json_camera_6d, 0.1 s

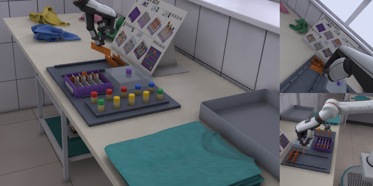R -156 -209 1482, 3 88 48, 78 -32 54, 0, tips 21 56 176, 23 74 178, 9 62 91, -14 59 81, -31 59 73. Base. Camera 1460, 5 -90 -43
{"arm": {"position": [-0.156, -0.209, 1.482], "rotation": [-0.621, -0.362, 0.695, 0.783, -0.317, 0.535], "gripper": 0.000, "thumb": [0.021, 0.056, 0.176], "index": [0.023, 0.074, 0.178], "middle": [0.009, 0.062, 0.091], "ring": [-0.014, 0.059, 0.081], "little": [-0.031, 0.059, 0.073]}, "base": [0.000, 0.000, 0.000]}

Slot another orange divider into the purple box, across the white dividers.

{"arm": {"position": [-0.161, -0.200, 1.462], "rotation": [-0.742, -0.315, 0.592, 0.670, -0.380, 0.638], "gripper": 0.000, "thumb": [0.023, 0.068, 0.172], "index": [0.026, 0.061, 0.173], "middle": [0.009, 0.064, 0.089], "ring": [-0.014, 0.061, 0.080], "little": [-0.031, 0.060, 0.072]}, "base": [0.000, 0.000, 0.000]}
